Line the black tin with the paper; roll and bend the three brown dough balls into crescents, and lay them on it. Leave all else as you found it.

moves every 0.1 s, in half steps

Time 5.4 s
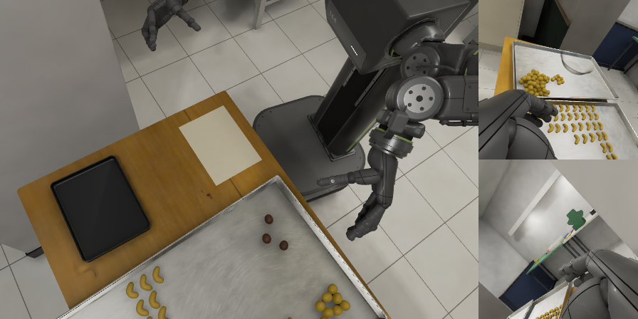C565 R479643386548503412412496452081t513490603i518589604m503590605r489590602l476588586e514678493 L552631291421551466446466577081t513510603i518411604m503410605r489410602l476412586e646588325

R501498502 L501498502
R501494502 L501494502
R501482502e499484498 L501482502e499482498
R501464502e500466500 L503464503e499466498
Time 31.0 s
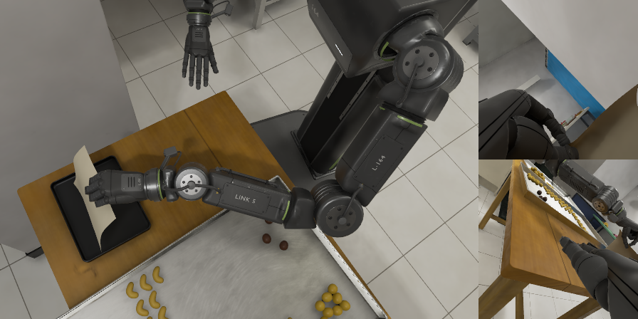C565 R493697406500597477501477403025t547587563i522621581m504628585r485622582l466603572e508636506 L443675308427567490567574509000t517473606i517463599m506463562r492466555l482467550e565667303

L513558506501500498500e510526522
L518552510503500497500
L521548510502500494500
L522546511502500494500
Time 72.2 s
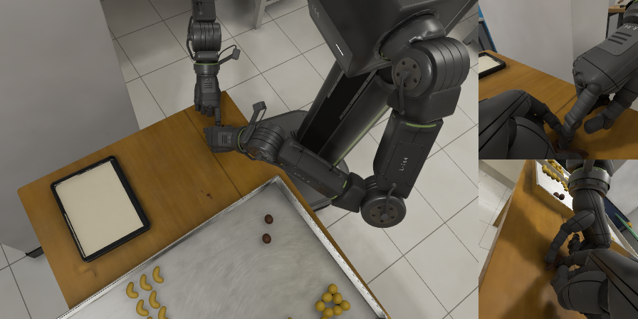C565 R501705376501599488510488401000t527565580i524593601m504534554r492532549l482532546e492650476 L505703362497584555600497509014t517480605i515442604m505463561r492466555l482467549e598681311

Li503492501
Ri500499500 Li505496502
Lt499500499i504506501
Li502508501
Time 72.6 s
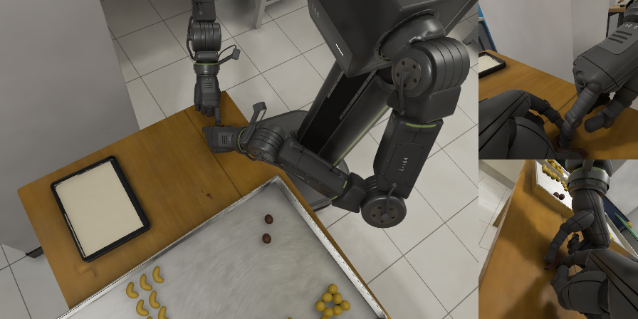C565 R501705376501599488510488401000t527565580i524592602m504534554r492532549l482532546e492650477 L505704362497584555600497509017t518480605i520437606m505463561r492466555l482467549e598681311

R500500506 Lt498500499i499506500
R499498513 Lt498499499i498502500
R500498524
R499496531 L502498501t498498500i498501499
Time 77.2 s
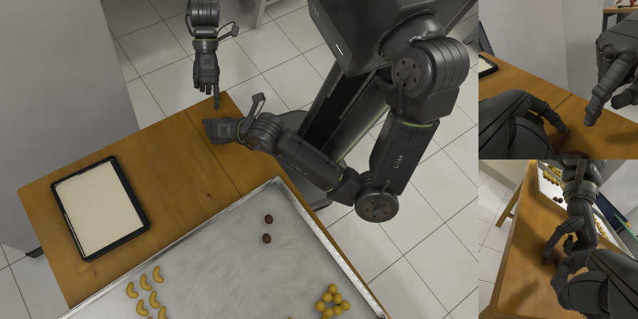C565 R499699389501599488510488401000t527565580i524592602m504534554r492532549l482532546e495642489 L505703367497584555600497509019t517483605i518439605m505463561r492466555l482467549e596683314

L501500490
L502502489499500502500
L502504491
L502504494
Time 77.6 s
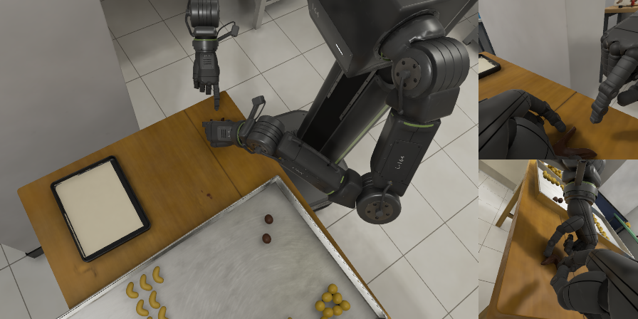C565 R499699389501599488510488401000t527565580i524592602m504534554r492532549l482532546e495642489 L505703366497584554600498509019t517483605i518439605m505463561r492466555l482467549e597682313

hold
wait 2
Lt500494500i500507500
hold
hold
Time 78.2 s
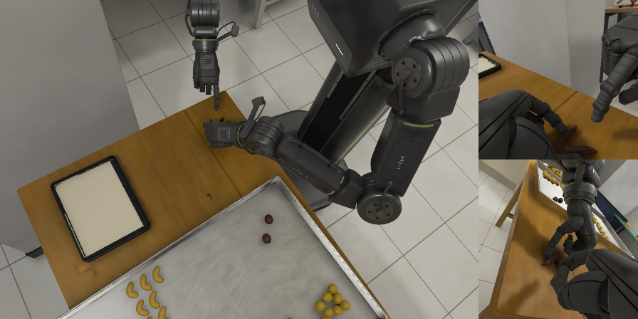C565 R499699389501599488510488401000t527565580i524592602m504534554r492532549l482532546e495642489 L505704365497584554600498509014t517479605i518443606m505463561r492466555l482467549e597682313

Lt500495500
Lt499494499
Lt499493499
Lt499493498
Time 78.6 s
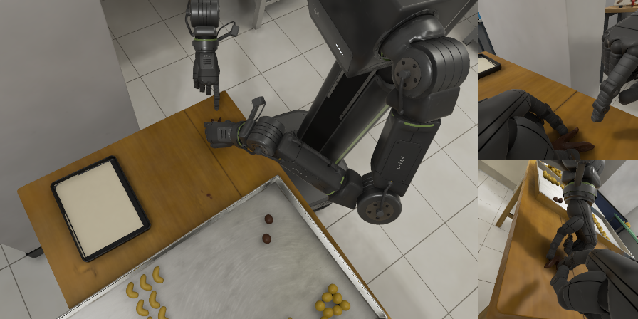C565 R499699389501599488510488401000t527565580i524592602m504534554r492532549l482532546e495642489 L505704365497584554600498509008t517475605i518444606m505463561r492466555l482467549e597682313

hold
Lt499498499
Lt500502501
Lt501503501
Lt501504501
Lt501505501
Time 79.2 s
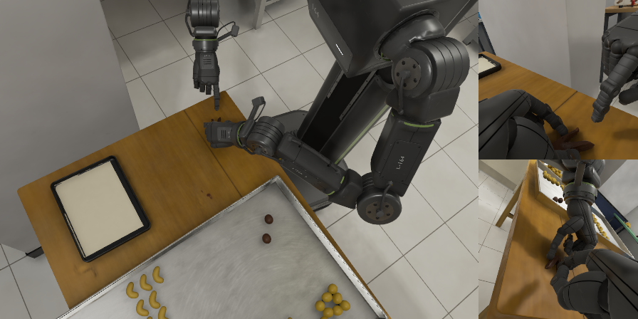C565 R499699389501599488510488401000t527565580i524592602m504534554r492532549l482532546e495642489 L505704365497584554600498509009t517476605i518445606m505463561r492466555l482467549e597682313

Lt500502500
hold
Lt500499500
L503494500
L503488500
L500478500
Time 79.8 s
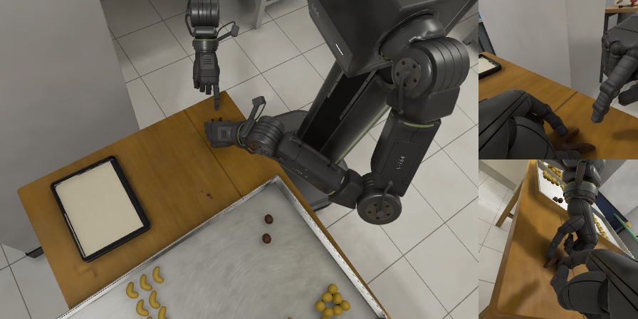C565 R499699389501599488510488401000t527565580i524592602m504534554r492532549l482532546e495642489 L505703365497584554600498509011t518477605i518445605m505463561r492466555l482467549e597682313

L502472501500502500500
L502472501
L502478501
hold
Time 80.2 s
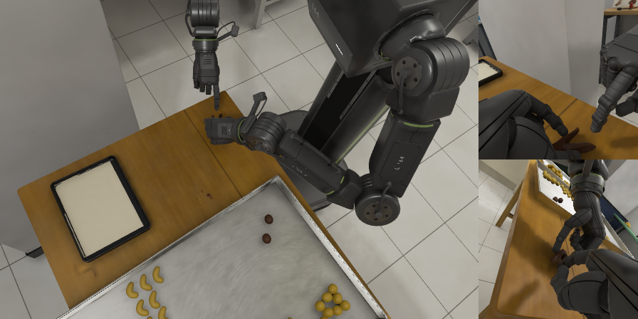C565 R499699389501599488510488401000t527565580i524592602m504534554r492532549l482532546e495642489 L505699365497584554600498508010t518477605i518445605m505463561r492466555l482467549e595681312

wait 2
L503498500
hold
R503498500497500500500 L500498497
R507502498490498499500 L488494492
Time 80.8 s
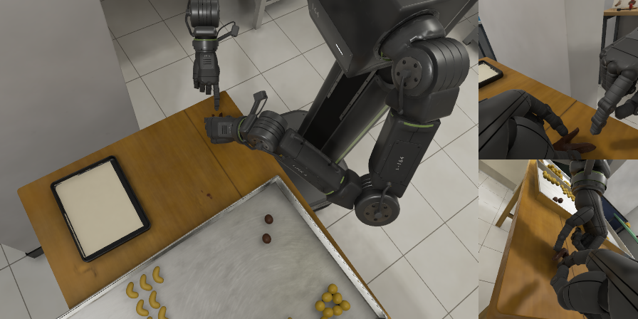C565 R499699389501599488510488401000t527565580i524592602m504534554r492532549l482532546e495642489 L505698365497584554600498508010t518477605i518445605m505463561r492466555l482467549e595681312

R513506498481498497500 L473490482
R521512494467496495500 L450482469
R527516494457494494500 L430476455500498500500
R527516494457496494500 L411476444500490500500
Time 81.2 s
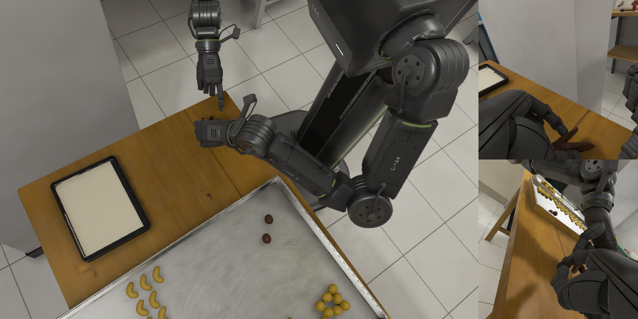C565 R503700387504596471512471405000t527565580i524592602m504534554r492532549l482532546e498644492 L497695361497584554600498508010t518477605i518445605m505463561r492466555l482467549e588680310

R520514496466498497500 L398480435498482499500
R511508496480500499500 L387488428497472500500
L380494422496464499500
L377496419496458499500
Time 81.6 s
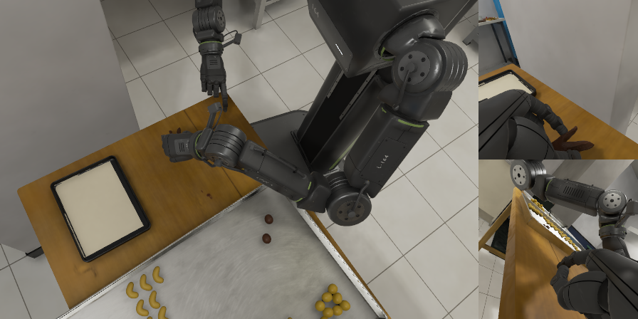C565 R505702386506590457512457411000t527565580i524592602m504534554r492532549l482532546e499643493 L477693348491584553597497522010t518477605i518445605m505463561r492466555l482467549e574678311

L374498419493456499500
R503498500 L374498419493456499500
L375500421493456499500
L383504424494462500500
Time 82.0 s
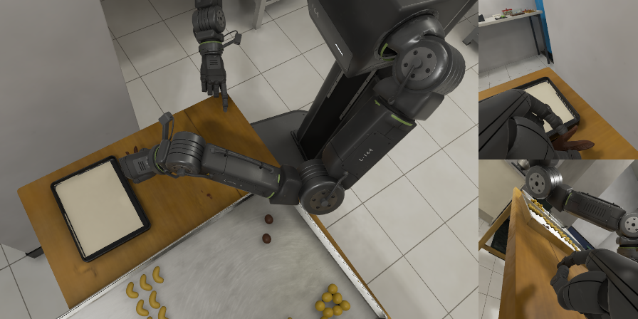C565 R505702386506590457512457411000t527565580i524592602m504534554r492532549l482532546e499643493 L454693334480586546589496546010t518477605i518445605m505463561r492466555l482467549e557673316

L393512431494468500500
L412522442494478500500
L430530455
L453534469
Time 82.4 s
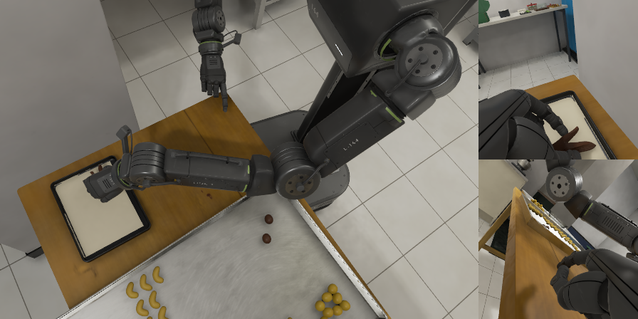C565 R505702386506590457512457411000t527565580i524592602m504534554r492532549l482532546e499643493 L437697323474587541581496558010t518477605i518445605m505463561r492466555l482467549e543664321

L472532481
L488526489
L498516496
hold
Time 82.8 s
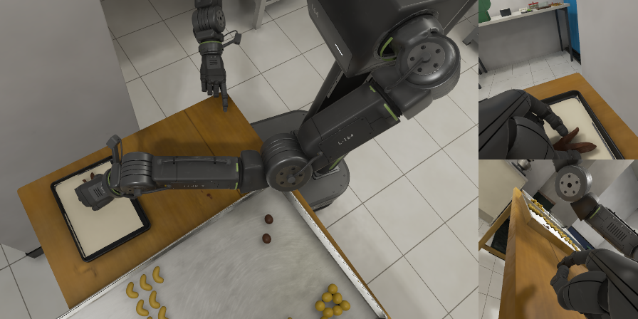C565 R505702386506590457512457411000t527565580i524592602m504534554r492532549l482532546e499643493 L433701321473587541581497559010t518477605i518445605m505463561r492466555l482467549e539661323

L503504500
hold
hold
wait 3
R504498498
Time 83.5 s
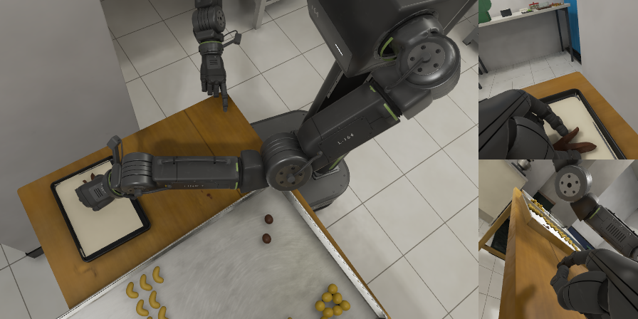C565 R505702386506590457512457411000t527565580i524592602m504534554r492532549l482532546e499643493 L433702321473587540581497559010t518477605i518445605m505463561r492466555l482467549e539661324

R505498497
hold
hold
hold
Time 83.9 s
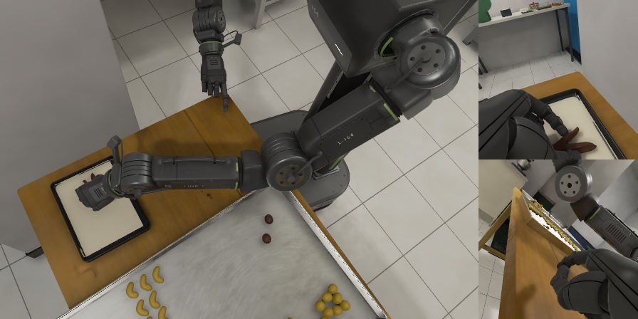C565 R505702386506590457512457411000t527565580i524592602m504534554r492532549l482532546e499643493 L433702321473587540581497559010t518477605i518445605m505463561r492466555l482467549e539661324

Lt500506500i500493500
Lt500508499i500491500
hold
hold
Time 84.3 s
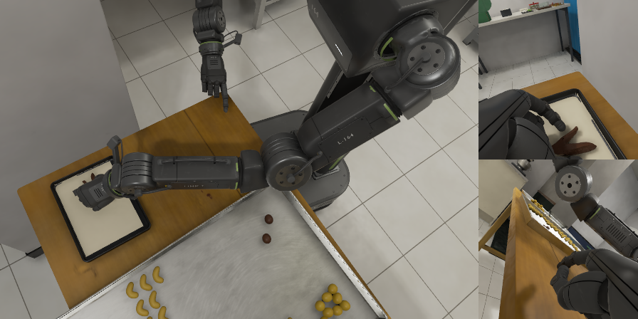C565 R505702386506590457512457411000t527565580i524592602m504534554r492532549l482532546e499643493 L433702321473588540581497559021t517484604i518437605m505463561r492466555l482467549e539661324

Li500499500
hold
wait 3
L503490500t495495500i495503500m500500501r500500501l500500501
L503482500500498500500
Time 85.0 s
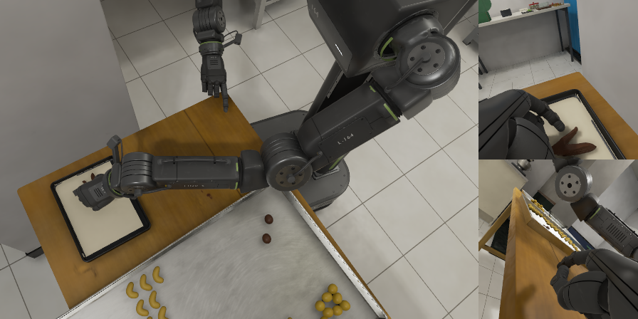C565 R505702386506590457512457411000t527565580i524592602m504534554r492532549l482532546e499643493 L433702321473588540581497559020t515483604i515438606m505463562r492466555l482467549e539661324

L502476501500494500500l500500501
L499478504502490501500t499496500i499505500
L498484509502486501500t500497500
L496492510500482500500t500497500i500505500
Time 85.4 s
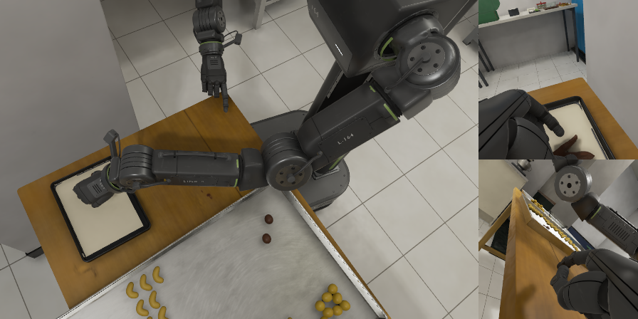C565 R505702386506590457512457411000t527565580i524592602m504534554r492532549l482532546e499643493 L432698321470587539577497564013t513479604i513443606m505463562r492466556l482467550e539661324

L495496512500480500500t500496500i500506500
L495498512500480500500
L495500512499480502500t500496500i500506500
L495500509499482502500t499497500i500506500
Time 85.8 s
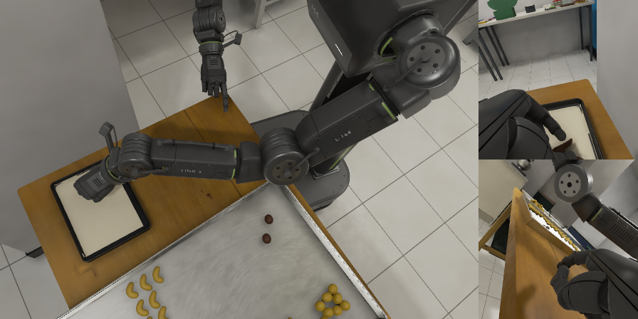C565 R505702386506590457512457411000t527565580i524592602m504534554r492532549l482532546e499643493 L431698323466587535568498573006t513475604i513449606m505463562r492466556l482467550e538661327

L496502507500488500500t499496500i500506500
L499502504500492500500t500496500i501506500
L502502501t500496500i501506499
Lt500496500i501505499
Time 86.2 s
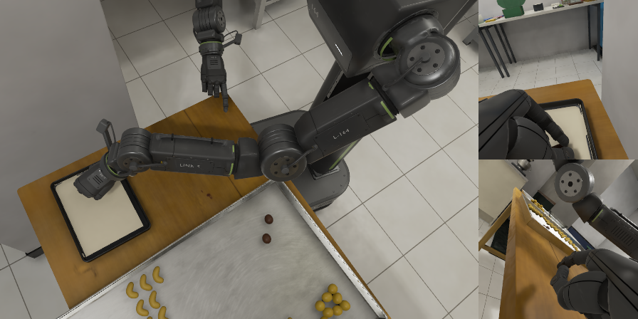C565 R505702386506590457512457411000t527565580i524592602m504534554r492532549l482532546e499643493 L430699324464587533565498576000t513470604i514456605m505463562r492466556l482467550e537661329

Lt500496500
Lt500496500
Lt500495500
Lt500497500
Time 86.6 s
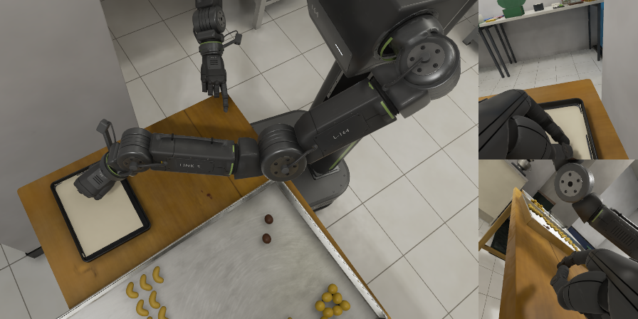C565 R505702386506590457512457411000t527565580i524592602m504534554r492532549l482532546e499643493 L430699324464587533565498576000t512467605i514457605m505463562r492466556l482467550e537661329

Lt501490496i501511496m500500499r500500499l500500499
Lt501495498i501506498m500500497r500500497l501500498
L503500500
L504502498m500500497l501500498
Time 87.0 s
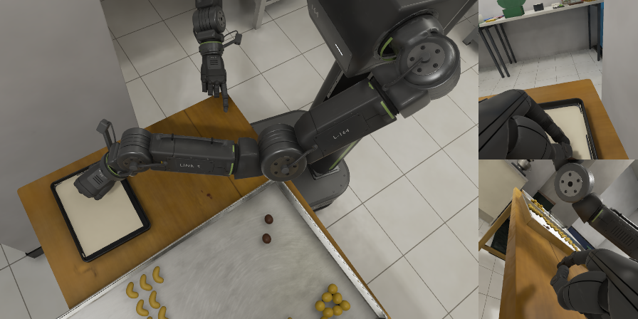C565 R505702386506590457512457411000t527565580i524592602m504534554r492532549l482532546e499643493 L430699324464587533565498576000t512466604i514458605m505463560r492466553l483467548e537661329

L503504497m500500498r500500498
L503506497m500500498l500499499
L501506498r500499499
Lt501496498r499499499l500499499
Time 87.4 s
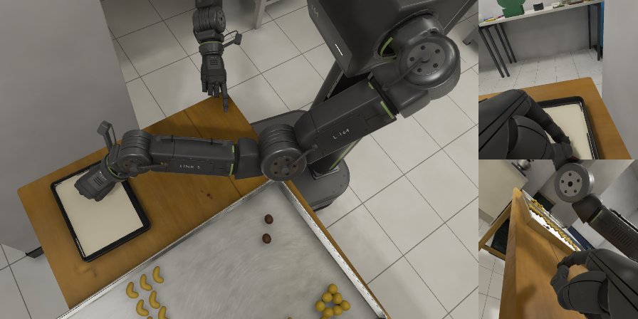C565 R505702386506590457512457411000t527565580i524592602m504534554r492532549l482532546e499643493 L430701324464587533565498576000t513466604i515458605m505463557r492466552l482466547e537662329

L503502500t502483493i503517492
Lt504470483i506529481m500500499r500499499l500500499
Lt506464477i508535474m500500498r500499498l500500498
Lm500500497
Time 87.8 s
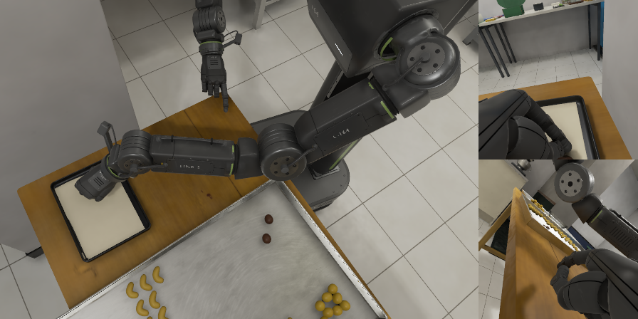C565 R505702386506590457512457411000t527565580i524592602m504534554r492532549l482532546e499643493 L430701324464587533565498576000t508453598i517474598m505463556r492465550l482466545e537662329

Lt510470481i507528478r500500498
Lt508482489i502510492m500500498r500499498l500499499
Lt508485491i501506496m500500499r500500498l500500499
Lt506494497i499497502m500501500r500500501l500500501
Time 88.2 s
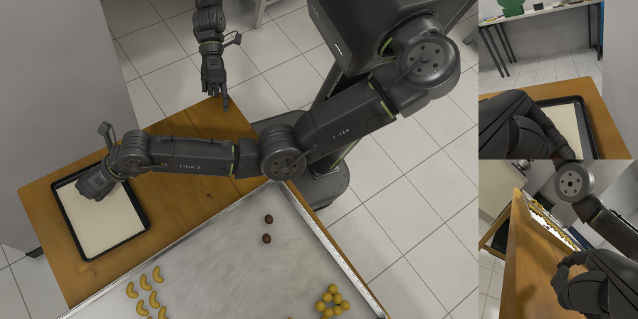C565 R505702386506590457512457411000t527565580i524592602m504534554r492532549l482532546e499643493 L430701324464587533565498576000t509448596i518478595m505460555r492464548l482466544e537662329

Lt504514505i497480508m500503504r500500503l501502502
Lt502528508i495468510m500504506r500501504l500501505
Lt501528507i495469510r500503504l500501503
Lt502522505i496473507m500501504r500502503l500500502
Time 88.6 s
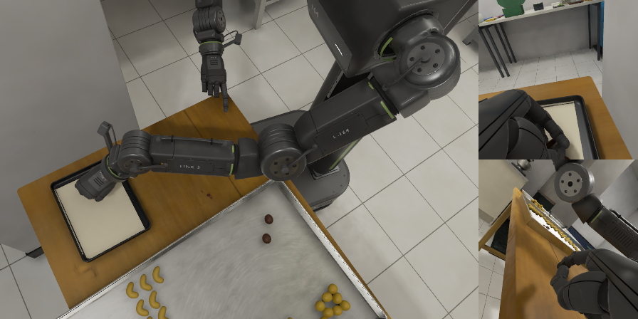C565 R505702386506590457512457411000t527565580i524592602m504534554r492532549l482532546e499643493 L430701324464587533565498576000t509470602i514454603m505463561r492467553l482467548e537662329

Lr500500503l500500501
Lt503506501i499493501l500500501
L501500498r500500501l500500501
Lr500500501l501500501
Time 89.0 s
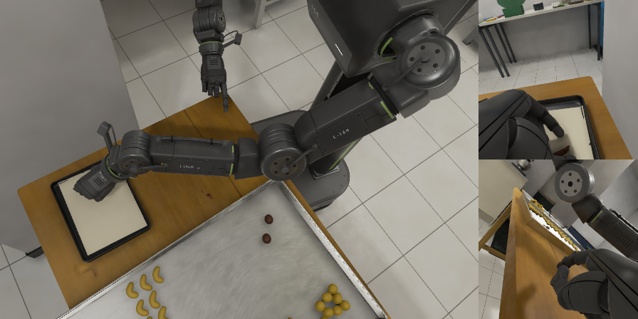C565 R505702386506590457512457411000t527565580i524592602m504534554r492532549l482532546e499643493 L430701324464587533565498576013t512479604i513443605m505464562r492466555l482467549e537661329

Ll501500501
L503500500
hold
hold
L503500500
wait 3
L503494500
L504490501
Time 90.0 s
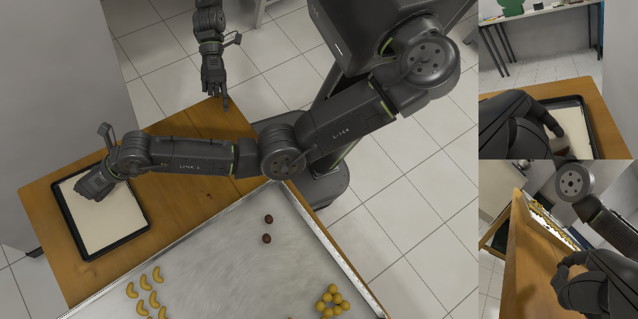C565 R505702386506590457512457411000t527565580i524592602m504534554r492532549l482532546e499643493 L430701324464587533565498576013t513479604i513443605m505464562r492466555l482467550e537661329

L507486501500502500500
L511486502500504500500
L516490503500506500500
L519496503500508500500
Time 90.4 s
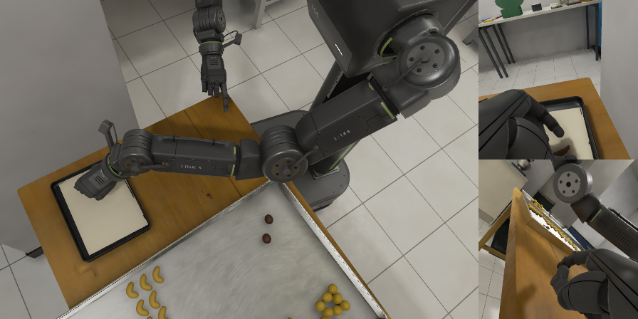C565 R505702386506590457512457411000t527565580i524592602m504534554r492532549l482532546e499643493 L431699324465587534566498575013t513479604i513443605m505464562r492466555l482467550e539663328

L519500503500508500500
L514500502e511504488
L509498502
hold
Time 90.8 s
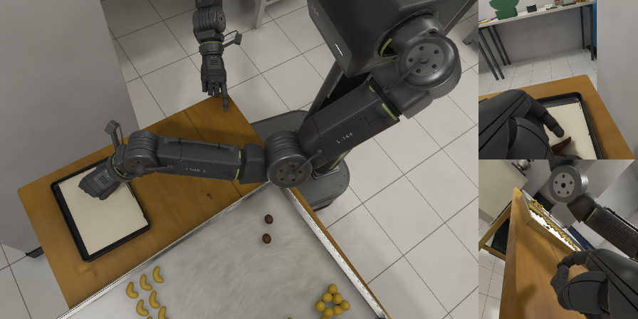C565 R505702386506590457512457411000t527565580i524592602m504534554r492532549l482532546e499643493 L434700325466588535568498573013t513479604i513443605m505464562r492466555l482467550e541664326

hold
hold
Lt504489501i504507501
Lt504488501
Li504507500
